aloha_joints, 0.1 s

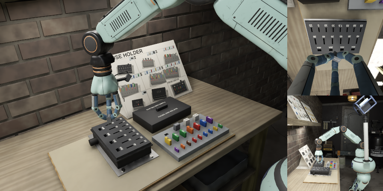R joints -34 44 73 0 60 -120, 491 344 152, -5 2 -100, -90 44 6, 10, tips 0 -11 145, 12 7 146, -12 7 146. Torso joints 306. Base. Camera -175 546 555, 80 -41 -44, -48 -87 -6
[-0.586, 0.766, 1.280, -0.005, 1.047, -2.101, 0.07, 0.000, -0.011, 0.145, 0.012, 0.007, 0.146, -0.012, 0.007, 0.146, 0.306, 0.000, 0.000, 0.000]

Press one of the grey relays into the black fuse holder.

[-0.609, 0.755, 1.302, -0.010, 1.040, -2.174, 0.20, 0.000, 0.013, 0.128, -0.025, -0.010, 0.114, 0.025, -0.011, 0.114, 0.306, 0.000, 0.000, 0.000]
